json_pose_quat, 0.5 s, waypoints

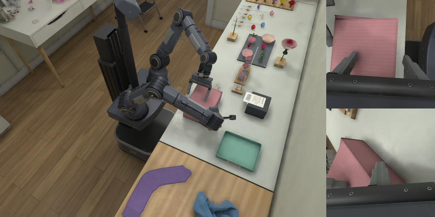R 557 -51 60, -12 70 -71, 50 -57 -65, 0. L 422 -11 111, -2 -48 -88, -100 2 1, 98. Base. Camera 668 -806 1117, -30 50 -81, 88 46 -4
{"right": {"position": [0.557, -0.051, 0.060], "rotation": [0.381, -0.886, -0.261, -0.044], "gripper": 0.000}, "left": {"position": [0.422, -0.011, 0.111], "rotation": [0.181, 0.680, -0.690, 0.171], "gripper": 0.098}, "base": [0.000, 0.000, 0.000]}

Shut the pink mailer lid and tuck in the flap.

{"right": {"position": [0.576, -0.068, 0.083]}, "left": {"position": [0.415, -0.011, 0.098], "rotation": [0.209, 0.688, -0.684, 0.129]}}
